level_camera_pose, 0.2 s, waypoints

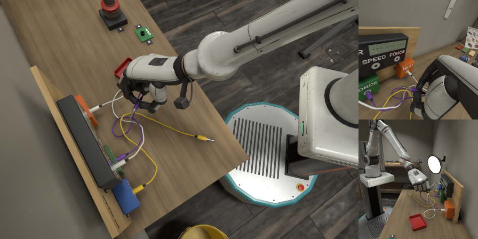R -66 612 256, -22 94 -25, -86 -7 51, 0, tips 25 52 155, 26 79 156, 9 64 89, -15 61 80, -31 60 72. Base. Camera 745, 8 94 33, 100 -9 0
R483653314478594475414493551000t500500500i500500500m500500500r500500500l500500500 B500500500

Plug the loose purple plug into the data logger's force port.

R478651313472593478423492563000t502517492i503485492l501499501
